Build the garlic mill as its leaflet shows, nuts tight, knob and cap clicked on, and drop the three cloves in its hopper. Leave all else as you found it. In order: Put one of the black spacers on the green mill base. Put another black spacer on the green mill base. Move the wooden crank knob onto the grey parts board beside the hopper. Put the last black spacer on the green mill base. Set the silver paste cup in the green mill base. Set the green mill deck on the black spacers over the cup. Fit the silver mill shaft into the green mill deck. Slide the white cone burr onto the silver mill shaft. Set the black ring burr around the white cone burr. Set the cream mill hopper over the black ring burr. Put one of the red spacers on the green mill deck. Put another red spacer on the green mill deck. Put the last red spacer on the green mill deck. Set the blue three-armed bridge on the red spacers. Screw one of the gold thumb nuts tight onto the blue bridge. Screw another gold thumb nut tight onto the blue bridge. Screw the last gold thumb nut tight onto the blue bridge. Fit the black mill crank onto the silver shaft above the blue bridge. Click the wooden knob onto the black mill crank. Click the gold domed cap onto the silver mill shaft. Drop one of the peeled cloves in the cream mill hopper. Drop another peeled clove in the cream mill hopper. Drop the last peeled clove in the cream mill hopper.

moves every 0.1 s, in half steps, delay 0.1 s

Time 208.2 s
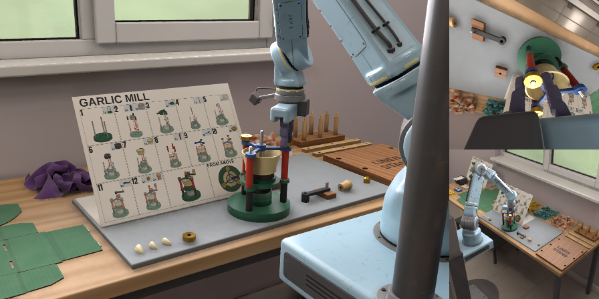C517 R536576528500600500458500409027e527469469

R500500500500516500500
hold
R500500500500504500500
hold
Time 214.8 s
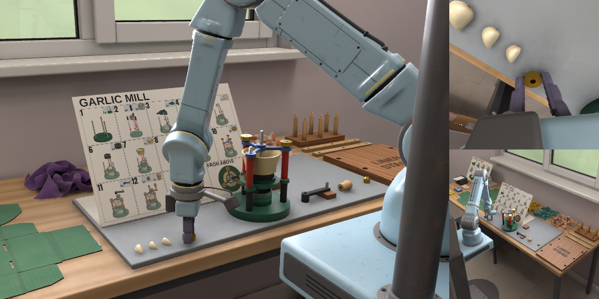C517 R481615480500600500508500600027e508488471

hold
hold
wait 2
R500478500500498500500
R502452502500492500500
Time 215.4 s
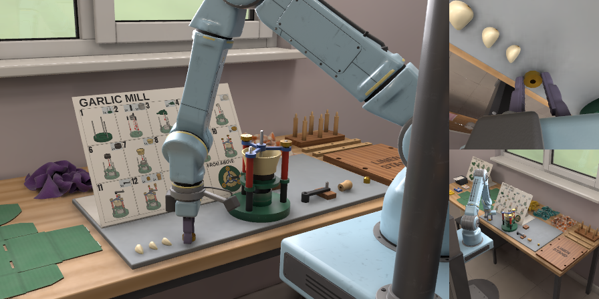C517 R481615480500600500508500600027e508488471

R510428508500470500500
R520414518500448500500e565438506
R534412531500436500500e580436519
R546420541500434500500
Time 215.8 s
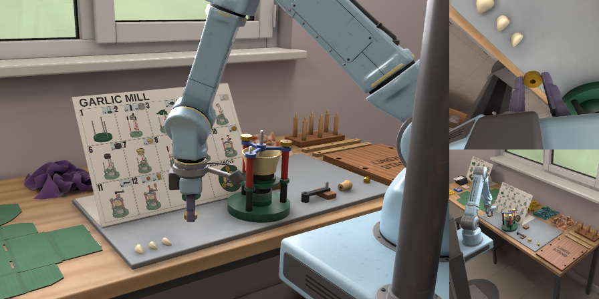C517 R483601482500600500486500599027e518477471

R556424551500432500500
R561428554500432500500
R561430554500434500500
R559430555500434500500
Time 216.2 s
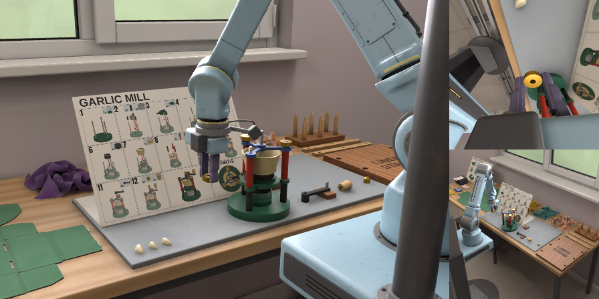C517 R495584492500600500440500580027e539466478

R559430553500434500500
R559432553500434500500
R558436551500436500500
R556440549500436500500
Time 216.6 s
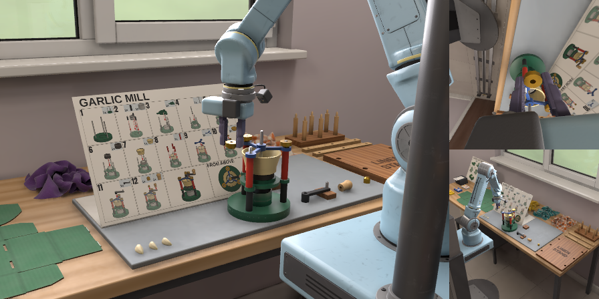C517 R508569503499600500409499542027e558459480

R543466538500444500500
R526498525500452498500
R511524512500470498500
R503534503500486500500
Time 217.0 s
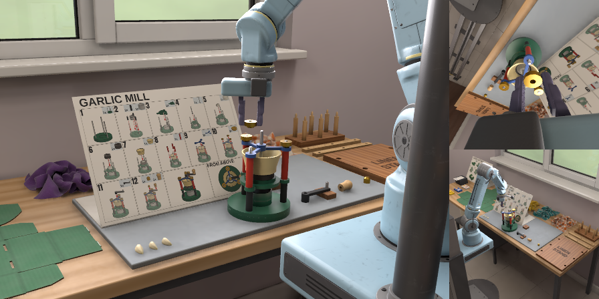C517 R517562511500600500400500501027e569456480

R500524500
R500510500
hold
hold
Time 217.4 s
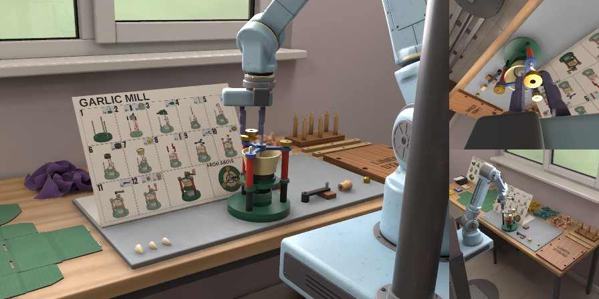C517 R518567512500600500400500495027e567458483

hold
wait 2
R498514500
R498528498498500500500
R498530498
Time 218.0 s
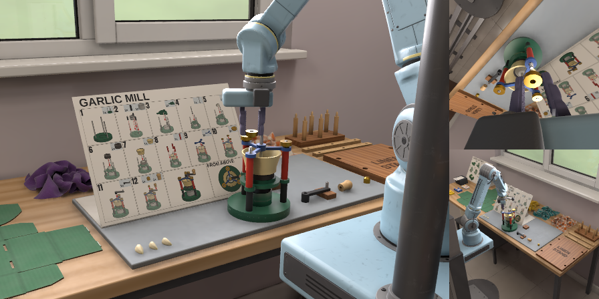C517 R518568512500600500400500495027e567458484

R500524500
R500518500
R500514500
hold
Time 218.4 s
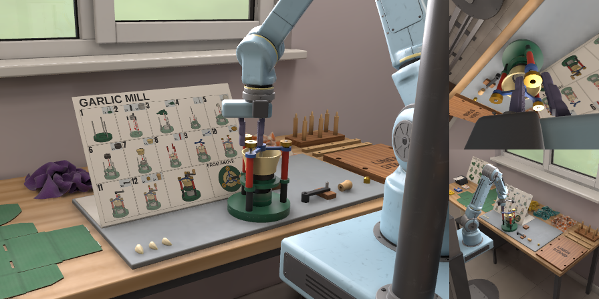C517 R517573512500600499400500495027e565461488

R500502500
hold
hold
R500504500
R500506500
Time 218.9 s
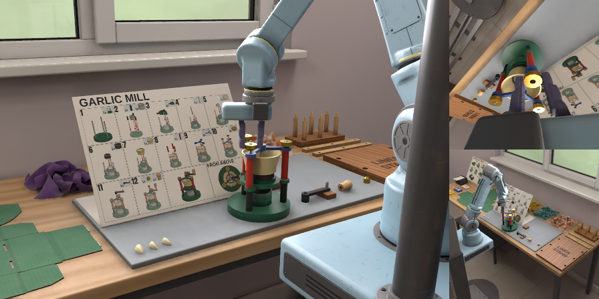C517 R517574512500600499400500495027e564461488

R500508500
R500506498500508500500
R499506494500546500500
R498506490500586498500
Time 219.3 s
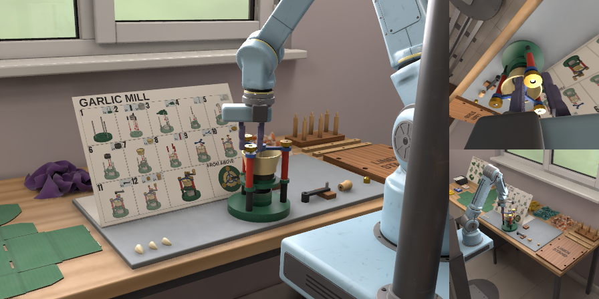C517 R517575512499600499400499502027e564462489

R495506489500606498500
R494506489500610498500
R492506490500610498500
R490506492500610498500
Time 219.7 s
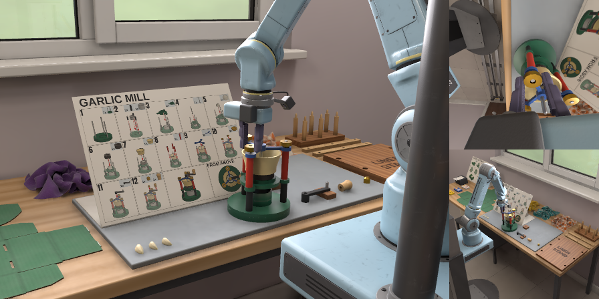C517 R516575509499600500429500571027e559460483

R489506494500612500500
R489506496498612500500
R487506499498610498500e464504475
R488506501498612498500
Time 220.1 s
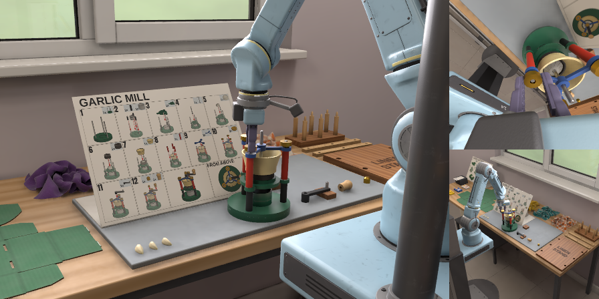C517 R514575508499600500504500600027e553459478

R489506505500610498500
R491506506500612500500
R492506508498612500500
R494506510498612500500
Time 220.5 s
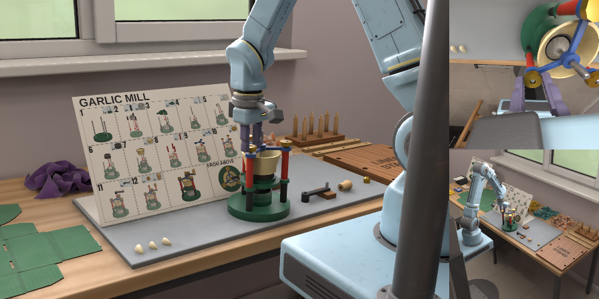C517 R511575509499600501576500565027e546460472

R496506511498610500500
R498506511500610500500
R501506512500612498500
R505506511498610500500
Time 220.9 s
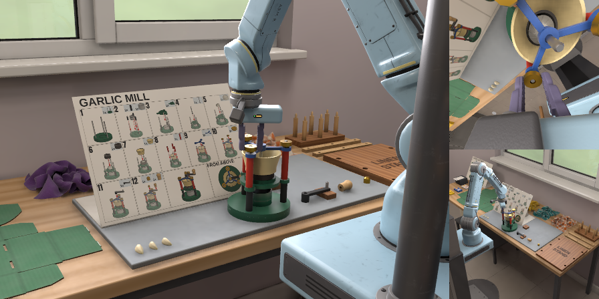C517 R511575512500600501599500488027e540462468

R506506511500610500500
R508506508500610500500
R510506508500612500500
R511506506500612500500
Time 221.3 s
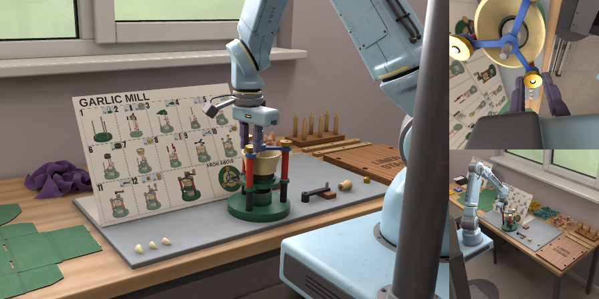C517 R512576514500600500559500420027e534464464

R513506503500610500500
R513506501500602500510
R508506500500566500509
hold
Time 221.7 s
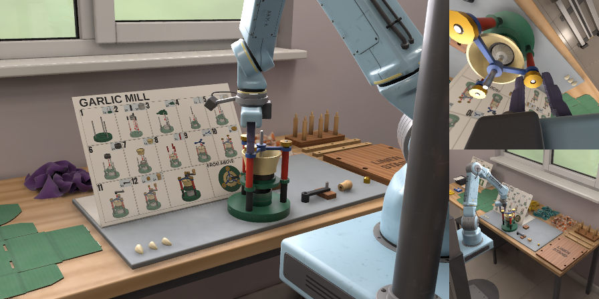C517 R514576515500600500488500401031e527466459

R502500500500504500500
R500498500500498500500
R498498502500488500500
R497496505500474500500
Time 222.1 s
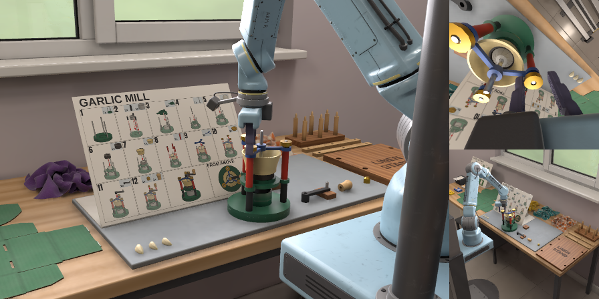C517 R514576515500600500485500401036e526467459

R491498504500440500500
R486500501500406500500
R485500495500392500500
R486500493500390500500
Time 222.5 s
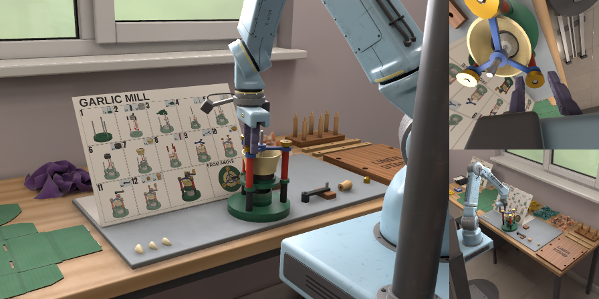C517 R512576515500600500537500407036e530466462

R489500488500392500500
R491500488500390500500
R493498485500390500500
R497500484500390500500
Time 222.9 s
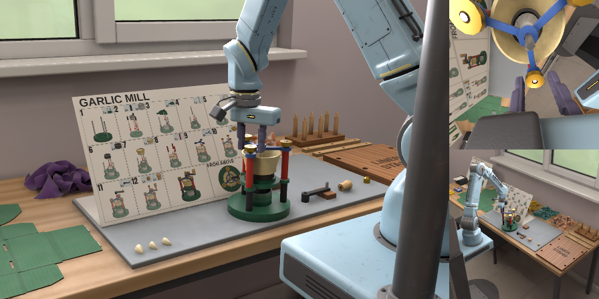C517 R510576513500600500593500464036e536463467

R500500484500390500500
R504500483500390500500
R507500484498392500500
R508500488500392500500
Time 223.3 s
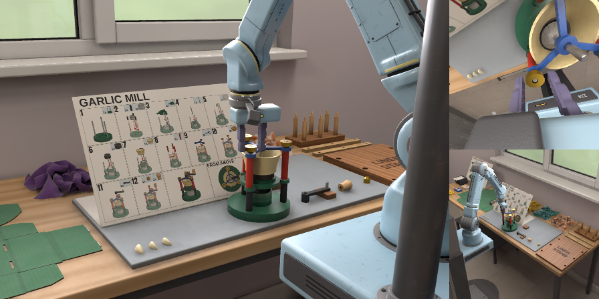C517 R510576509500600500589500545036e543461470

R512500489500390502500
R514500491500390500500
R516500497500390500500
R516500498500388500500e527496519
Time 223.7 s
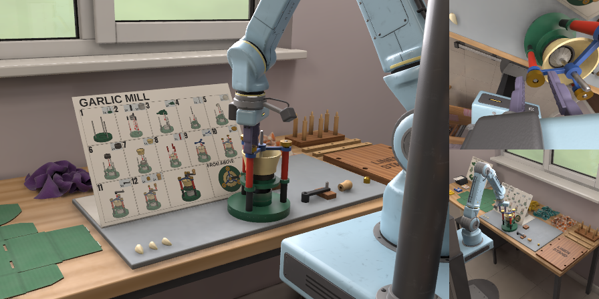C517 R513576507500600500527500596036e549460474

R516500500500390502500e525498519
R515500503500388502500
R514500509500390500500
R513500512500392500500
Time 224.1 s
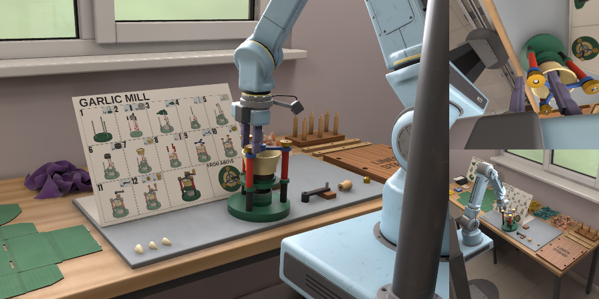C517 R516576508499600500447500585036e555459479

R511500512500388500500
R507500515500390500500
R503502516500388500500
R500502516500396500500
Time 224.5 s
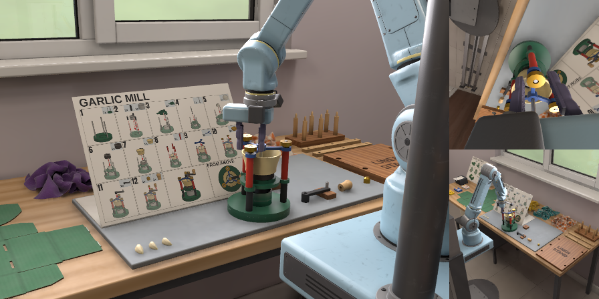C517 R518576511500600500402500518036e561460485

R496500511498426500500
R493500506498458500487
R494500501500482500500
hold
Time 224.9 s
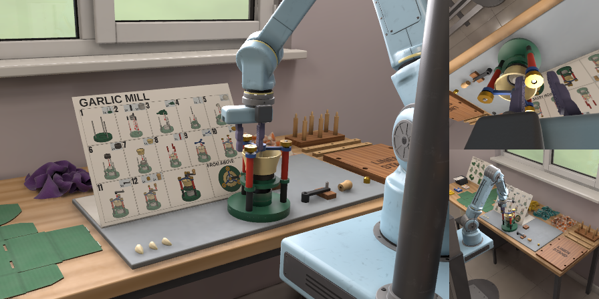C517 R517576513500600499405500470031e565463491

hold
hold
R500500500500500502494
hold
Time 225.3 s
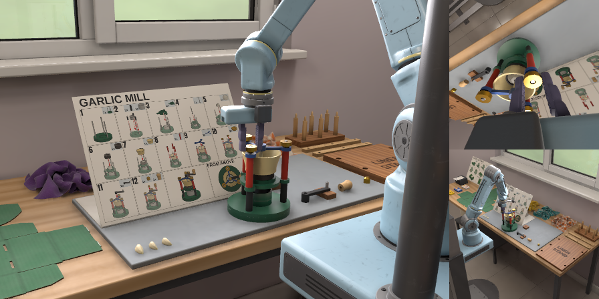C517 R517576513500600499405500469026e565463491

hold
R501500494500548500500
R501500487500596500500
R499500486500616498500
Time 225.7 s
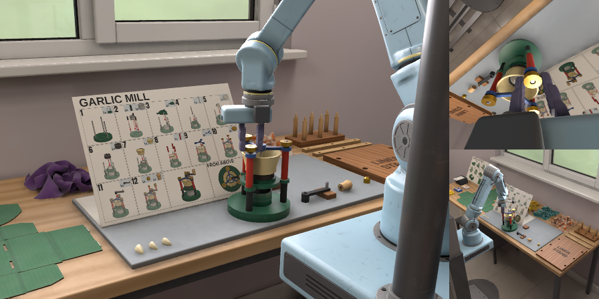C517 R517576512500600500400500494026e564462490

R497500486498614498500
R495500487500614500500
R494500489500614498500
R490500490498616498500
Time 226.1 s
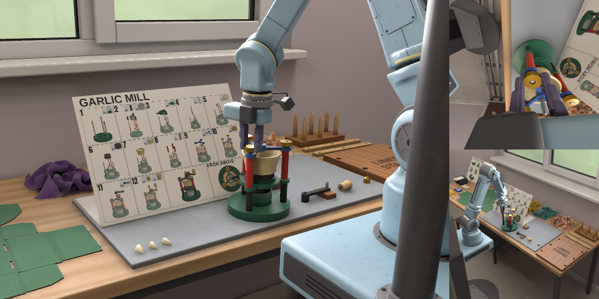C517 R516576509499600500430500572025e558460483

R490500492500614500500
R489500496500616498500
R487500499498614498500
R488500501498618500500
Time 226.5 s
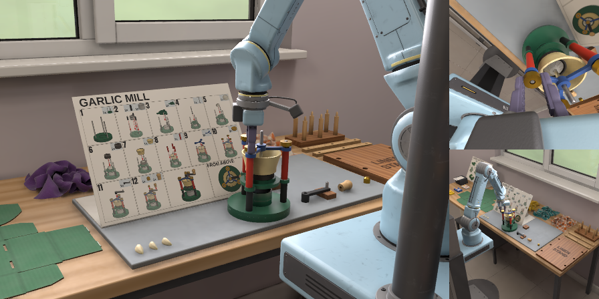C517 R514576508499600500508500600025e552459477

R488500503500616500500
R491500506498614498500e464506475
R492500508498614498500
R494500510500616500500
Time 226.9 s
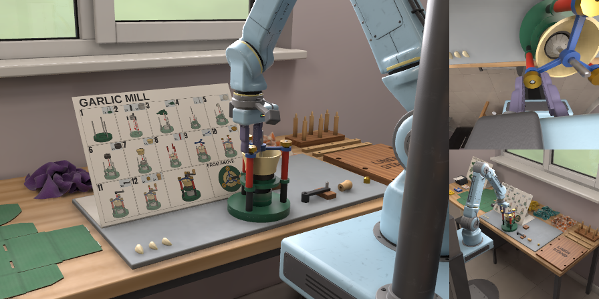C517 R511576510500600500582500558025e545460472

R496500511500616500500
R499500513500618500500
R501500512500610500500
R502500510500584500500
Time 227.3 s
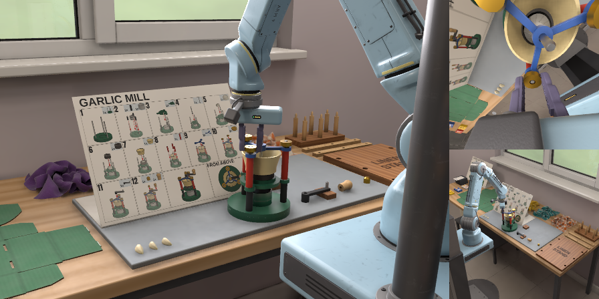C517 R511576512500600501597500475025e538462468

R503500505500552500500
R503500503500540500500
R503500503500538500500
R503500503500538500500
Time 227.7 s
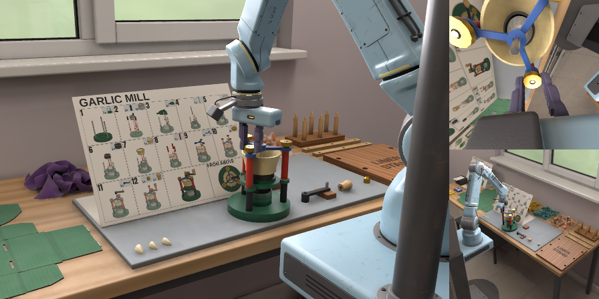C517 R511576513500600501578500438025e535463465

R503500503500542500500
R507500505500568500500
R510500506498598500500
R513500505498614500500
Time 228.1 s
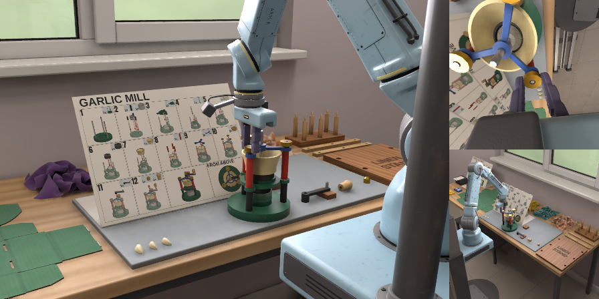C517 R512576514500600500544500410025e532464463

R513500503500606498510
R509500502500566498500
hold
hold
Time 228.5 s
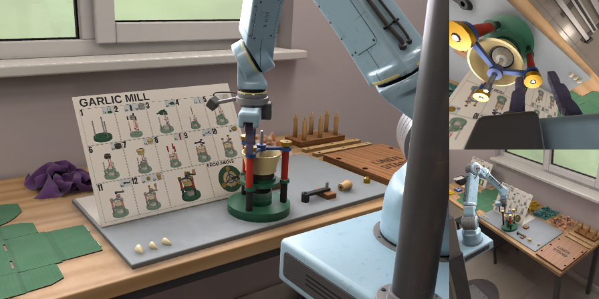C517 R514576515500600500483500401035e526467459

hold
R498500502500488500500
R497500507500472500500
R493500504500440500500
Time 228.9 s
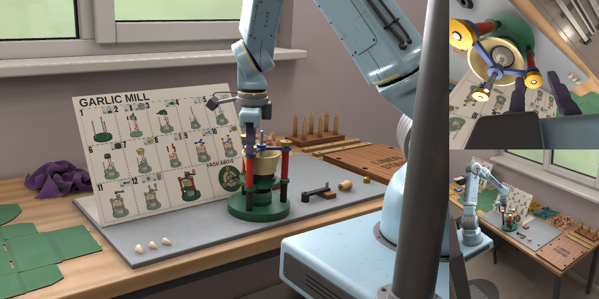C517 R514576515501600500489500401035e526467459

R487500499500406500500
R485500495500392500500
R484500493500388500500
R487500488500392500500
